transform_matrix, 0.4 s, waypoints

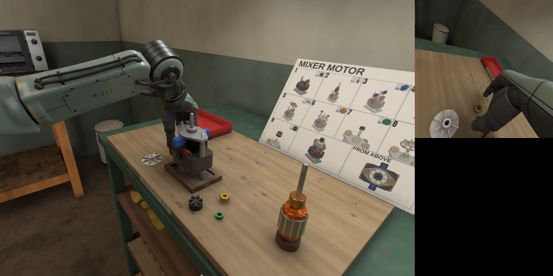R 620 243 54, 0 0 -100, 49 87 0, 42, tips 19 15 151, 19 100 153, 8 52 89, -13 49 79. Camera 524 -346 350, 27 86 -43, 96 -29 2
matrix: -0.870 0.492 -0.002 0.620 0.492 0.870 -0.004 0.243 -0.001 -0.005 -1.000 0.054; gripper: 0.042; thumb: 0.019 0.015 0.151; index: 0.019 0.100 0.153; middle: 0.008 0.052 0.089; ring: -0.013 0.049 0.079

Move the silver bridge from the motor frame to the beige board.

matrix: -0.870 0.492 -0.002 0.620 0.492 0.870 -0.004 0.242 -0.001 -0.005 -1.000 0.054; gripper: 0.082; thumb: 0.020 -0.013 0.147; index: 0.020 0.125 0.149; middle: 0.007 0.052 0.089; ring: -0.013 0.049 0.080
